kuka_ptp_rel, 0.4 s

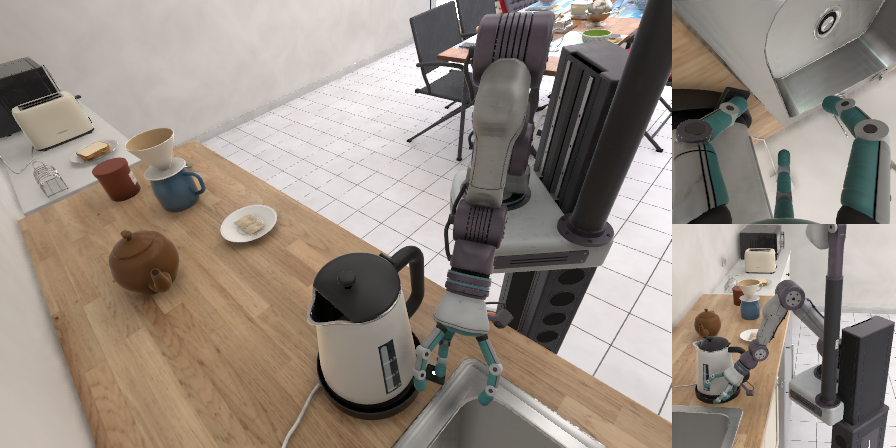R joints -67 30 128 -23 -20, 238 421 72, 28 66 -70, -6 74 67, 82, tips 0 -47 123, 42 24 123, -42 24 123. Torso joints 645. Camera 315 677 597, 12 -76 -64, -99 -4 -14

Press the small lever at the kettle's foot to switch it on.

PTP_REL {A1 -0.37, A2 -3.38, A3 0.44, A4 2.94, A5 0.25}
GRIP(82.9)
